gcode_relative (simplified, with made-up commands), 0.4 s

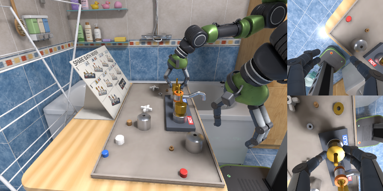R 532 -98 109, -3 -3 -100, -100 8 2, 36, tips 0 -27 145, 12 26 147, -12 26 147. L 419 294 143, 0 0 -100, 61 -79 0, 74, tips 0 46 145, 12 -45 146, -12 -45 147. Base. Camera 606 650 406, 11 -90 -43, -99 -11 -3

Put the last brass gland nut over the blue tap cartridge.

T1 G91 G1 X-0.1 Y-0.2 Z-0.9 A0.1 B0.1 C-37.4 S21.2
T1 M100 (middle) 0.0 -0.1 -1.0
T2 G91 G1 X0.4 Y0.1 Z-0.2 A0.0 B0.0 C0.0 S73.8
